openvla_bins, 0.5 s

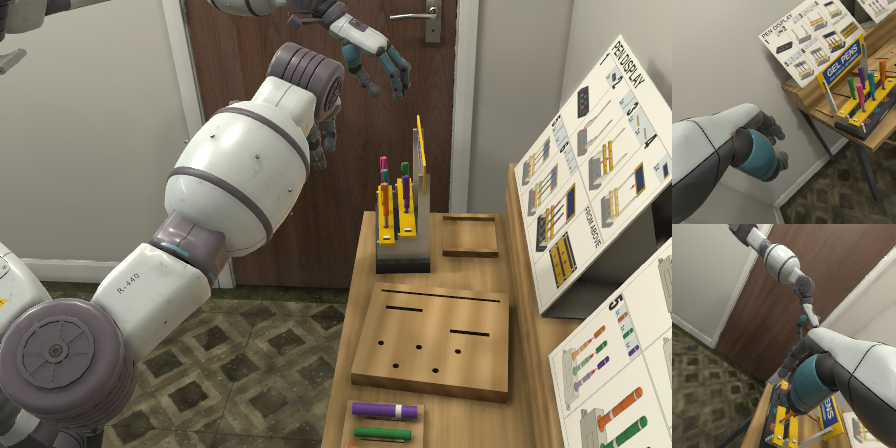R -28 -119 1106, 12 68 73, 6 -74 68, 20, tips 20 42 153, 30 82 155, 6 82 155. L 81 -292 1461, 18 84 51, -91 -6 41, 32, tips 23 -65 146, 30 -117 155, 6 -118 155. Base. Camera 769, -6 -83 -56

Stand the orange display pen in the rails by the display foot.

done
